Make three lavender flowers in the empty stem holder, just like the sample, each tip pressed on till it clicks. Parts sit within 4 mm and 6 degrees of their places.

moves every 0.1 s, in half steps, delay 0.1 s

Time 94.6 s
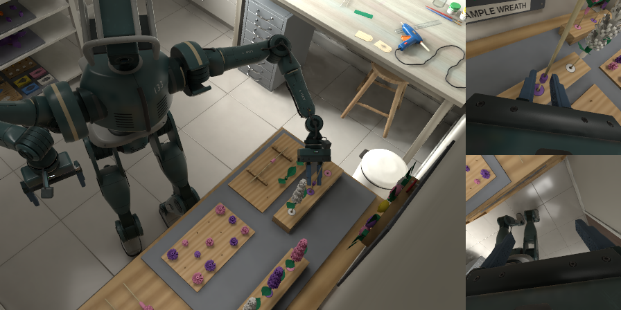C554 R404745391500600500414500448110e336703420 L595813447505557418400499493025e558746548

hold
L500498508
L499496520
L496492538500502500500
L492490547502504499497
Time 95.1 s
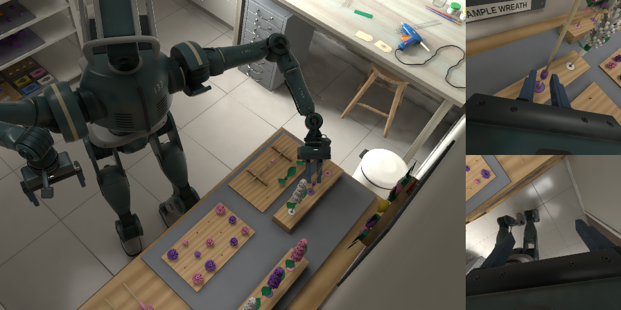C554 R404745391500600500414500448110e336703420 L595812452505557418400499494025e556747552

L487496542507510498500
L483504527509518496500
L477510517513524497500
L474514512516528496500
L472516511516530494500
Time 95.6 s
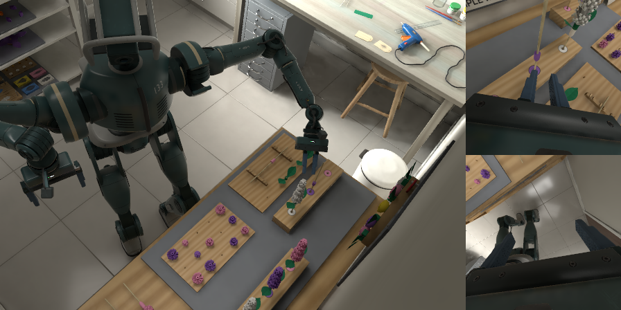C554 R404745391500600500414500448110e336703420 L590813459492564424401502512022e553748556

L472516511518530494500
L472516511518530494500
L472516511518532494500
L472516511516532496500
L472516511516530496500
